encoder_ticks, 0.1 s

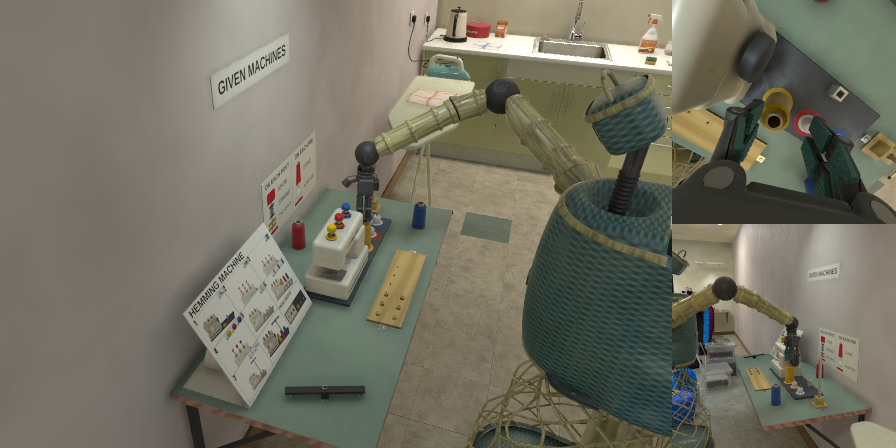R joints 119 36 43 90 -64 -63 9, 833 -264 913, 1 0 -100, 48 -88 0, 61. Torso joints 610. Base. Camera 96 1275 1933, 41 -74 -54, -87 -49 2
3399,2455,2535,3066,1318,1334,2153,61,610,0,0,2048

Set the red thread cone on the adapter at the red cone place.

3372,2424,2546,2979,1350,1312,2132,72,609,0,0,2048
